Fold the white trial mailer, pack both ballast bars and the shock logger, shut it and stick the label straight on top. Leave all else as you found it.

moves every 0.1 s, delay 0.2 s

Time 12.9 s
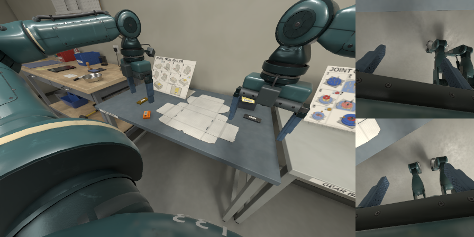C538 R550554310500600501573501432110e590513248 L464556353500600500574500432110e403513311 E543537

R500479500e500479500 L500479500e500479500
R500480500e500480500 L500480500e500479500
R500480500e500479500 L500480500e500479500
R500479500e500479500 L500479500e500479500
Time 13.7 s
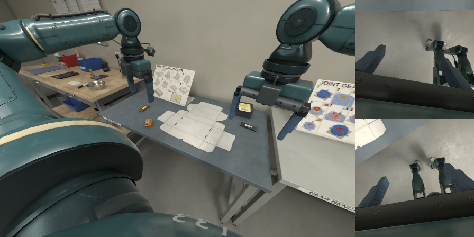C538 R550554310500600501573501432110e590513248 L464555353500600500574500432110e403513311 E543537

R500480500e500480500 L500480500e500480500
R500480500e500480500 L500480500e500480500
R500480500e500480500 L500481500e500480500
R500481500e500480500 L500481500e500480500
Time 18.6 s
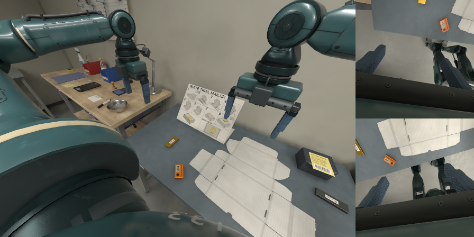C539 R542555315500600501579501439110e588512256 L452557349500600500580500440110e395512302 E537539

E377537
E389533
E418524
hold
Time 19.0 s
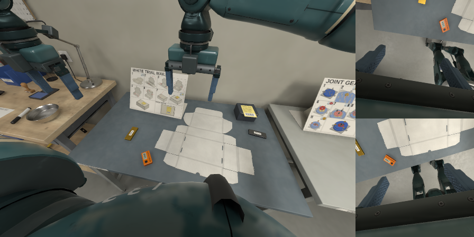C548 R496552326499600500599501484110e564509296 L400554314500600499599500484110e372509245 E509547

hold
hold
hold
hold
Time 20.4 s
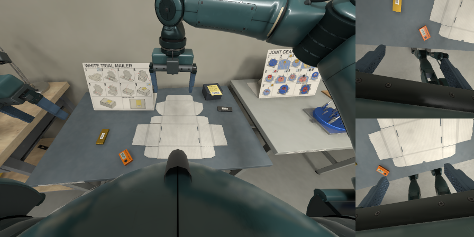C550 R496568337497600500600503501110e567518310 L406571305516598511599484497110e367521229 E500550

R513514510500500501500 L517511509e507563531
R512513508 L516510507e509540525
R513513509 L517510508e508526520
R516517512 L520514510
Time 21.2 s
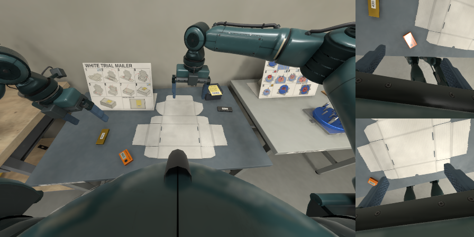C550 R513586350494600500600506501110e580530309 L428587315519597513598482497110e373564259 E500550

R533536525500500502500 L544525522499499503500e531517540
R532536525 L543525522498499503500e532511539
R533537525500500501500 L543525523497500503500e535508537
R531538523501500501500 L543524524497500504500e539509535
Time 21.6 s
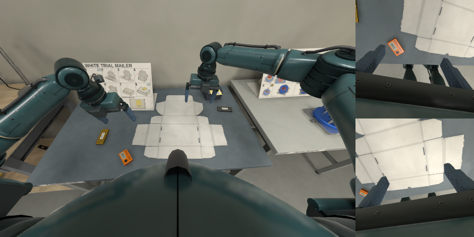C550 R525600360492600500600508501110e583536308 L444596324515598511599485498110e382570273 E500550

R527542520501500502500 L544524524497499504500
R521539515 L544525524496499505500
R511522508 L543526523496499505500
L541528522497499504500
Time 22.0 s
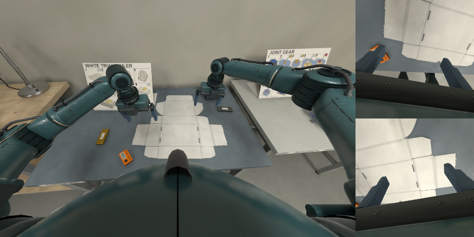C550 R540619370490599499599510501110e582549308 L465608335508600506600492500110e404574292 E500550

L536532520497499504500
L529531517497499503500
L515519509
L504506503
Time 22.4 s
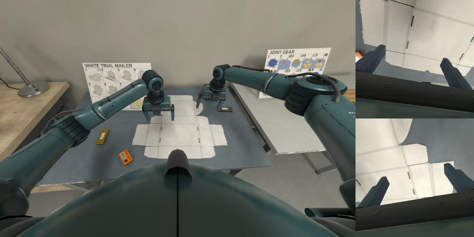C550 R541622371489599500599511501110e582550308 L480618343501600501600499501110e419576298 E500550

hold
hold
hold
hold
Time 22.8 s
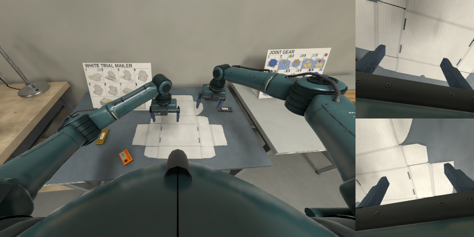C550 R541622371490599500599510501110e582549308 L484622346500600500600500501110e425577299 E500550

L499501500
hold
hold
hold
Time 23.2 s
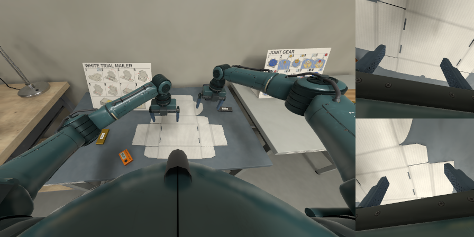C550 R541622371490599500599510501110e582549308 L483623346500600500600500501110e425577299 E500550

R502514499500500500460 L502516499500500500460
R504528498500501500460 L504531498500501500460
R506537498500501500460 L506539497500501500460
R506535498500501500460 L506538498500501500460
R506535497500501500461e493516499 L506538497
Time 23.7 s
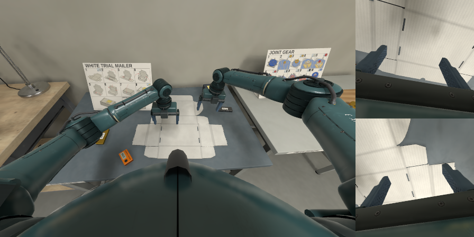C550 R543629371490599500599510500094e581555307 L484631345500600500600500501096e426581297 E500550

R505533498 L505535497501501500500
R503521499 L503522498
hold
L500500500500500500500
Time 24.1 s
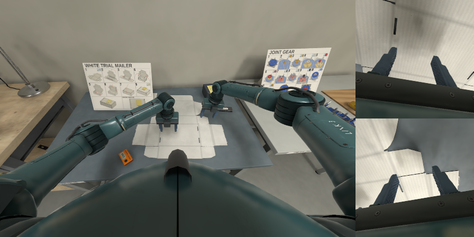C550 R545642370490599500599510500062e579560307 L487644344500600500600500500064e429585295 E500550

hold
hold
R499511501 L501507500
R498520501 L501514500e503501500
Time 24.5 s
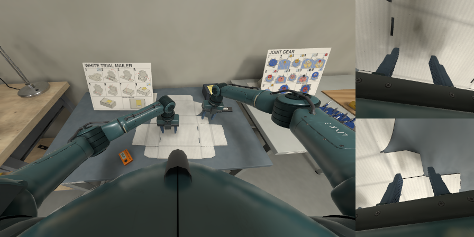C550 R545644370490599500599510500050e578561307 L487647344500600500600500499060e430585295 E500550

R497521500 L501518500
R498514500 L501516500
R499508500 L500510499
R499507500 L500510499
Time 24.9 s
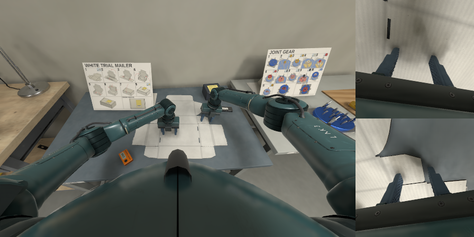C550 R544650371490599501599510499050e573565307 L487651345500600501600500499060e432586295 E500550

R499507500499500501500
hold
hold
R494506500 L500511499
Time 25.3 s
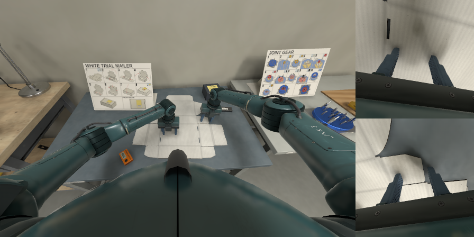C550 R544650371491600500600509499050e573565307 L487651345500600501600500499060e432586296 E500550

R490505500
R488504500
R487503500
R490497500
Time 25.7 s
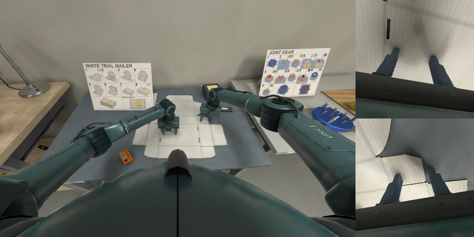C550 R543650371492600501600508499051e572565308 L487651345500600501600500499060e431586296 E500550

R492490500
R489480500
R484474500
R474471500e501482505
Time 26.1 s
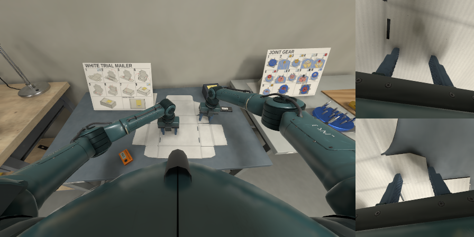C550 R542648371491600501600509499052e572564307 L487651345500600500600500499060e431586295 E500550

R464472501e491482507
R453480501
R448493500
R450510500
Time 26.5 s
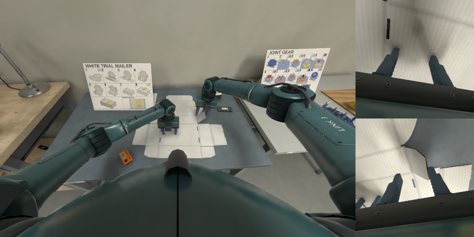C550 R533635372491600501600509499051e573557310 L487651345500600501600500499060e431586296 E500550

R459524501500500502490
R476535501503500501500
R492540501507501500500
R499533501510501501500
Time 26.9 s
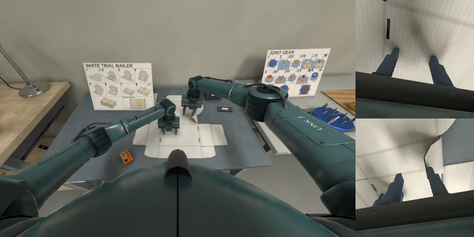C550 R514637371490599501599510499042e559558311 L488651345500600501600500499060e432586296 E500550

R503525500509501501500
R503516501506500501500e508503499
R503507501501500500500
R510494501493499500500
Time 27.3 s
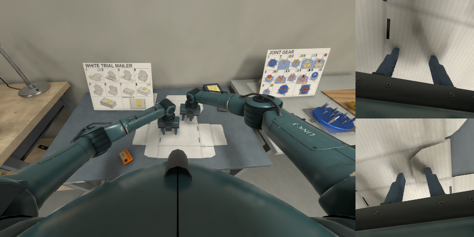C550 R513648371489598514599511499040e560564310 L487652345500600501600500499060e432586296 E500550

R518477501487499500510
R524461502489499501500
R526458499
R528467489498500500500
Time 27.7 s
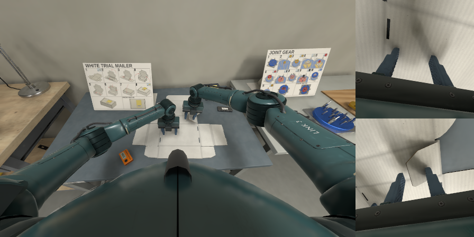C550 R518642371490599503599510499046e560562310 L487651345500600500600500499060e432586295 E500550

R529477477e551478493
R525490465e550483488
R522500458e547489484
R520506454e541494482
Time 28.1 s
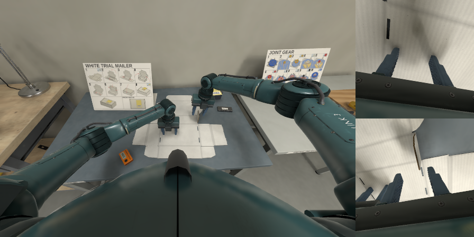C550 R531628362489599501599511499050e583551308 L487651345500600500600500499060e432586295 E500550

R520506455e538496480
R520506455e536496478
R519507455e532498478
R516513456e527500479
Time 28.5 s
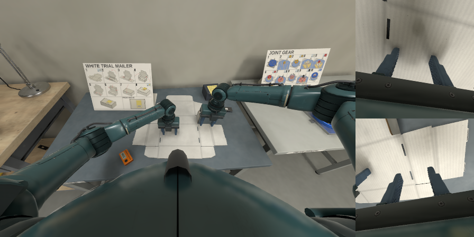C550 R540631343489599501599511499050e600549300 L487652345500600500600500499060e432586295 E500550

R512521458
R506531462
R502534468
R500523481
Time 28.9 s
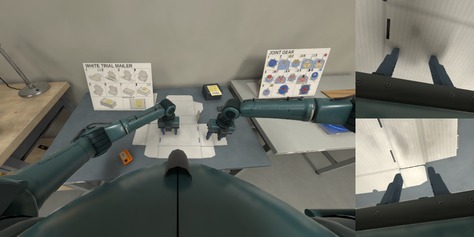C550 R545636327489599501599511499050e608549293 L487651345500600500600500499060e432586295 E500550

R500509493
hold
hold
hold
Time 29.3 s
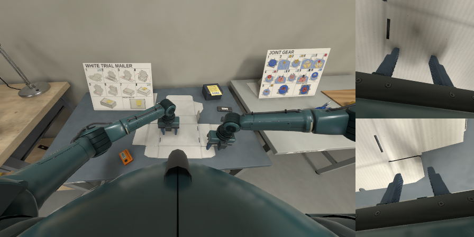C550 R545644319490599500599510499050e609554291 L487652345500600500600500499060e432586295 E500550

hold
R499501502
R499501503
R500501503
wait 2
R500513501
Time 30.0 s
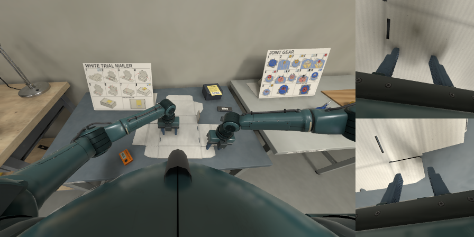C550 R545644320490599500599510499050e609554291 L487651345500600500600500499060e432586295 E500550

R499523501500499500500
R498522501
R497513502
R494506501
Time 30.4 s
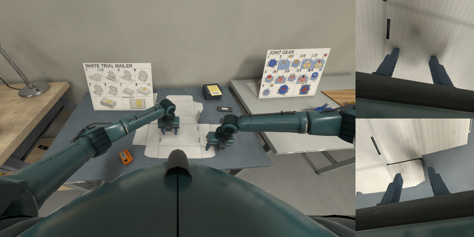C550 R544650320490599500599510500050e607558292 L487651345500600500600500499060e432586295 E500550

R490506501e493502506
R489506501
R488504501
R489498501
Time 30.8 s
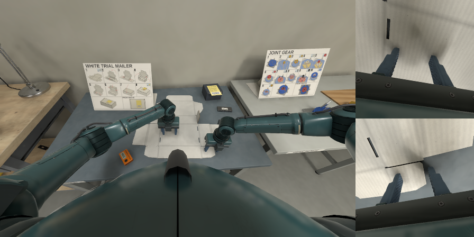C550 R544651321493600500600507499052e605557294 L487651345500600501600500499060e431586296 E500550

R491491500
R489481501
R485473501
R476469502500500503500
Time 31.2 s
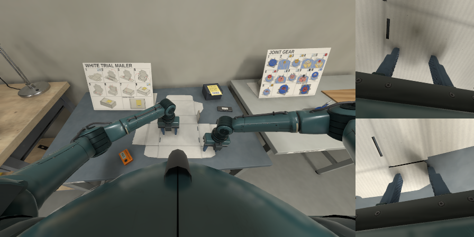C550 R542649320492600500600508500051e604557294 L487651345500600500600500499060e431586295 E500550

R466470502
R457479502e476494519
R455491502e468498522
R457503502
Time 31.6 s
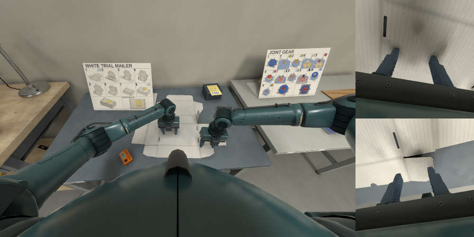C550 R531636320490599500599510499050e600552299 L488651345500600501600500499060e432586295 E500550

R461515501500500501490
R475525501
R488531500
R499530501
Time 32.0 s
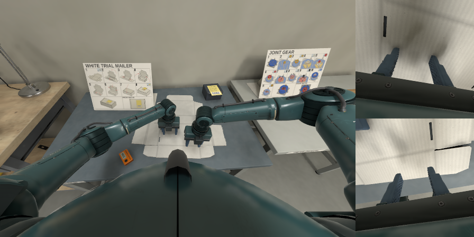C550 R516638320490599500599510500049e589555304 L488652345500600501600500499060e432586295 E500550

R503525501
R503515501
R503504500500500500510
R510485500e511486500
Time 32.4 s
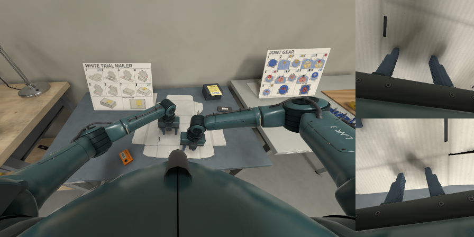C550 R514650320489599500599511499040e584563304 L488652345500600501600500499060e432586295 E500550

R521467500
R526456502
R531458502
R538469504
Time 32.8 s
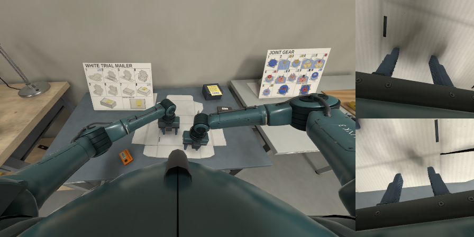C550 R518644320489599501599511499050e589558304 L488651345500600501600500499060e432586295 E500550

R544481506
R549494508
R550503512e528492476
R545512520e517496484
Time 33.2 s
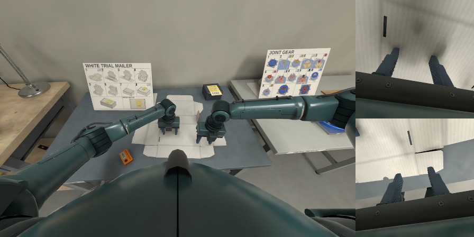C550 R533630321489599501599511499050e604549296 L488651345500600501600500499060e432586295 E500550

R538518528
R533523533
R529525537
R527526538
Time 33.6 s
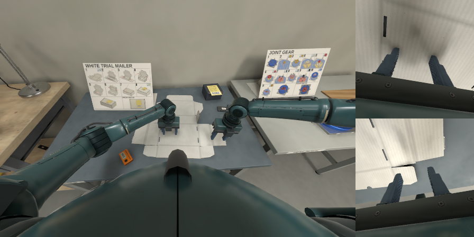C550 R551633329489599500599511499050e612548289 L488651345500600501600500499060e432586295 E500550

R525525536
R516516523
R505506509
hold
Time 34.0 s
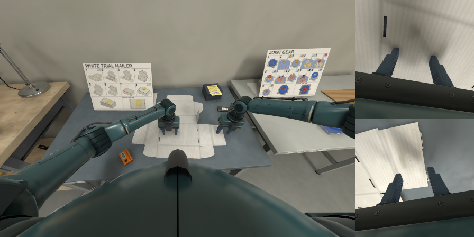C550 R564645345489599500599511499050e608554292 L488651345500600501600500499060e432586295 E500550

hold
hold
hold
R495486494499500500535
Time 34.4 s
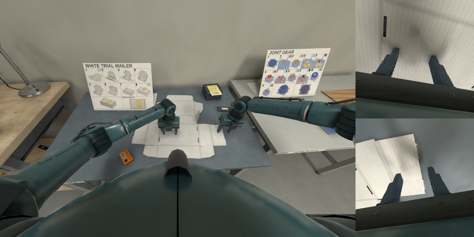C550 R565645346489599501599511499050e608555292 L488651345500600501600500499060e432586295 E500550

R489473486
R480477475e510484494
R473491465
R470498461
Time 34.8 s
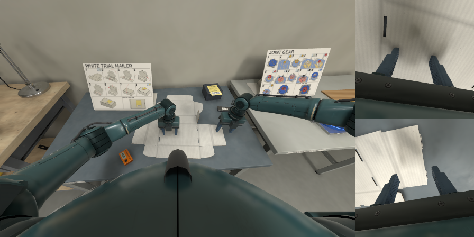C550 R560637340489599500599511499074e611550290 L488651345500600501600500499060e432586295 E500550

R469499462500500500500
R469506466
R470512474
R480510486
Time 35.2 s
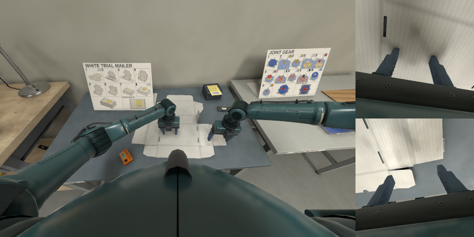C550 R549636326489599501599511499085e612549289 L488651345500600501600500499060e432586295 E500550

R492504496
hold
hold
R496520501e492506506
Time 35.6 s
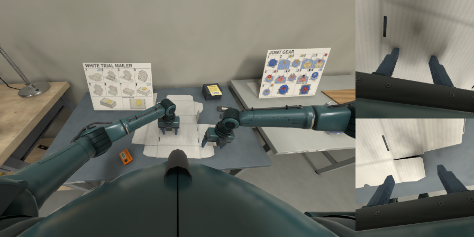C550 R542639320489599500599511499085e609552292 L488651345500600501600500499060e432586295 E500550

R491536501
R486532500
R484514501
R485495501
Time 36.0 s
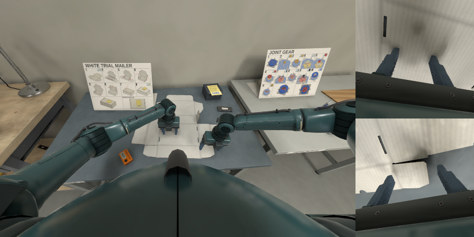C550 R539649320489599500599511499085e604557295 L488651345500600501600500499060e432586295 E500550

R487484501500500500475
R486479502
R481479502
R466484502
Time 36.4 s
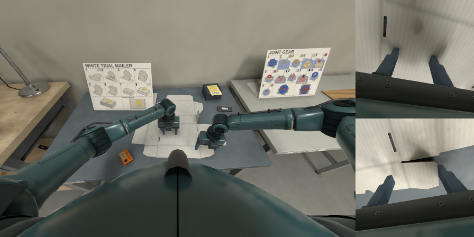C550 R534645320491600500600509499077e601556297 L487651345500600501600500499060e431586295 E500550

R457491501500499501478e472501518
R460496501e471502517
R470501501500500501489e476503512
R479512501e482510506
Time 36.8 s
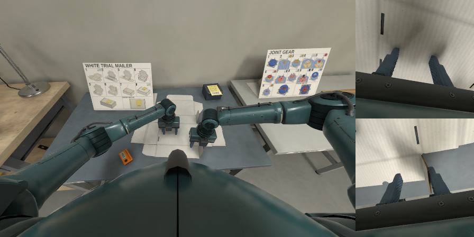C550 R521640320490599500599510500047e595556301 L488651345500600501600500499060e432586295 E500550

R484523501e483516503
R493528501e489516500
R501525500
R504516500
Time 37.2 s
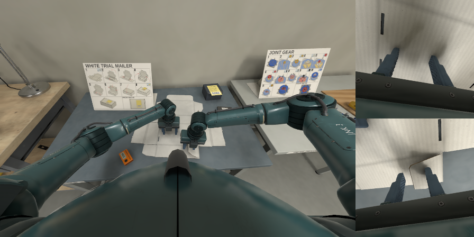C550 R513646320489599500599511499040e586560305 L488652345500600501600500499060e432586295 E500550

R504506501500500500510
R511490501
R522472501
R526457501
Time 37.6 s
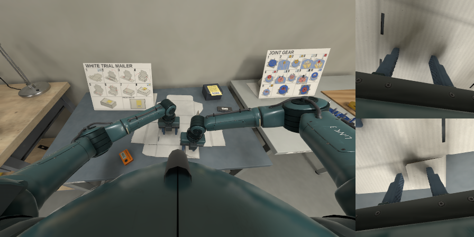C550 R515648320490599500599510499050e586561304 L488651345500600501600500499060e432586295 E500550

R530458501e532471489
R537468504e533475484
R544480508e534481479
R548493511
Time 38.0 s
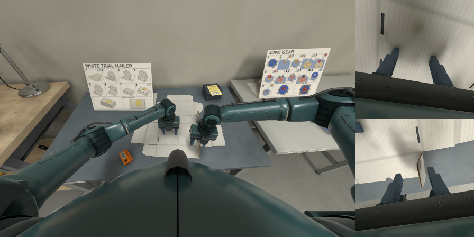C550 R528632321489599501599511499050e600550299 L488652345500600501600500499060e432586295 E500550

R549503514
R545511521
R539517528
R533523533
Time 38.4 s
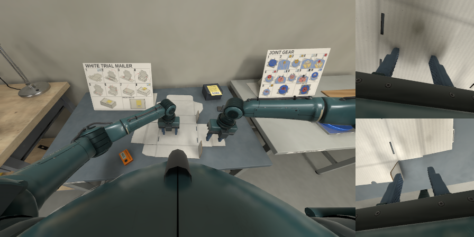C550 R547631327489599501599511499050e611548290 L488652345500600501600500499060e432586295 E500550

R530526535
R528527536
R525525533
R516516521e490505509
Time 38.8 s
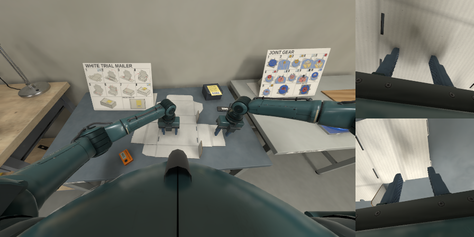C550 R560641341489599500599511499050e610553291 L488652345500600501600500499060e432586295 E500550

R506506509e495500505
hold
hold
hold
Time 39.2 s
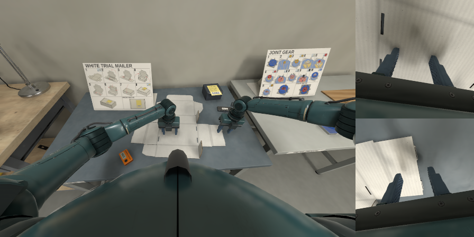C550 R565645346489599501599511499050e607554292 L488652345500600501600500499060e432586295 E500550

hold
R500501500
R500501500499500500500
hold
R499501501
hold
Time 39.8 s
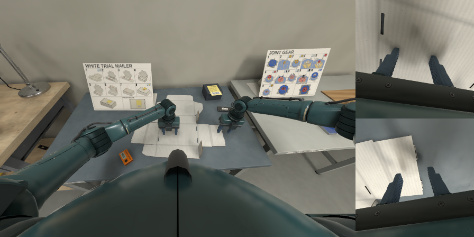C550 R565645346489599500599511499050e607554292 L488652345500600501600500499060e432586295 E500550

hold
R494511498500501500500
R490520495500503499500
R491520496
R495513500
